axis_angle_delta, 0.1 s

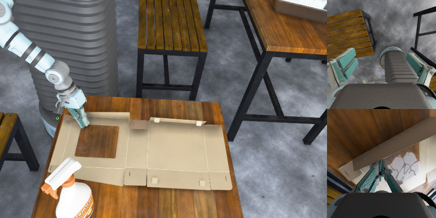R 261 -534 729, 31 -6 -95, 91 -26 32, 0. L 552 216 958, 0 0 -100, 0 -100 0, 120. Camera 582 -1193 1610, -3 67 -74, 98 15 10

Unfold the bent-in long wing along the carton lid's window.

right position: -0.3 0.4 -0.9; rotation: -0.98 0.21 -0.07 8.1
left position: 0.1 -0.4 0.0; rotation: 0.96 0.29 0.03 0.2
